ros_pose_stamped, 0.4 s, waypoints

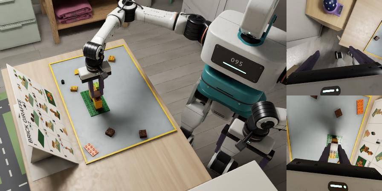R 453 -469 126, -1 0 -100, 88 -48 -1, 31. L 475 180 285, 0 0 -100, 0 -100 0, 128. Base. Camera 1082 162 1193, -54 -33 -77, -58 81 6
right_pose: {position: {x: 0.4535, y: -0.4692, z: 0.1260}, orientation: {x: -0.859, y: -0.512, z: 0.003, w: 0.003}}
right_gripper: {position: 0.0309}
left_pose: {position: {x: 0.4747, y: 0.1801, z: 0.2845}, orientation: {x: 1.000, y: 0.001, z: 0.000, w: 0.000}}
left_gripper: {position: 0.1280}
base: {forward: 0.0000, left: 0.0000, turn_left: 0.000}

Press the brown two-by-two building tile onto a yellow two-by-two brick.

right_pose: {position: {x: 0.4535, y: -0.4692, z: 0.1139}, orientation: {x: -0.857, y: -0.516, z: 0.003, w: 0.003}}
right_gripper: {position: 0.0196}
